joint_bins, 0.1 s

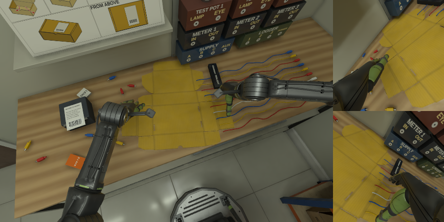R joints 91 37 -103 95 63 -70 78, 549 -170 900, -18 4 -98, 96 -23 -18, 96, tips 15 -12 123, 21 106 124, 4 106 125, -13 107 122, -28 104 102. L joints 67 36 -65 74 62 -72 17, 600 216 884, -22 7 -97, -93 28 23, 28, tips 56 -104 74, 26 -140 101, 4 -154 102, -18 -145 97, -40 -124 84. Torso joints 418. Base. Camera 309 168 1539, 41 -13 -90, -34 -94 -1

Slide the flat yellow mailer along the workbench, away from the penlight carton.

124 125 128 120 128 131 126 255 128 128 128 128 128 128 128 128 128 128 128 128 128 128 128 128 122 128 115 130 131 118 73 128 128 128 128 128 128 128 128 128 128 128 128 128 128 128 128 128 128 128
